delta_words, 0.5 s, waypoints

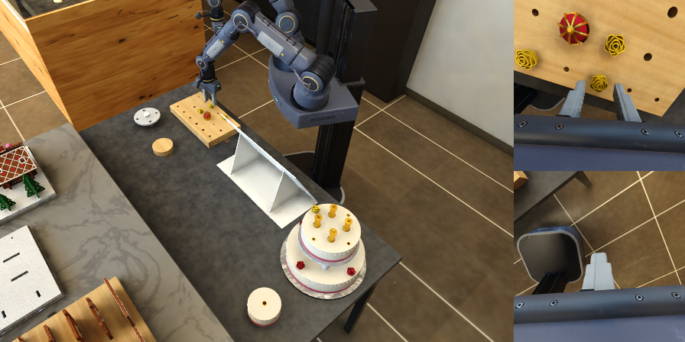R -187 1032 1781, 0 100 0, -22 0 98, 0. L -215 1158 1472, 0 100 0, -81 0 58, 39. Base. Camera 1235, 0 75 66, 100 0 0

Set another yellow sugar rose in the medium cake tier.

R right 0 open 1 L down 24 away 2 tipaway 0 B500500500
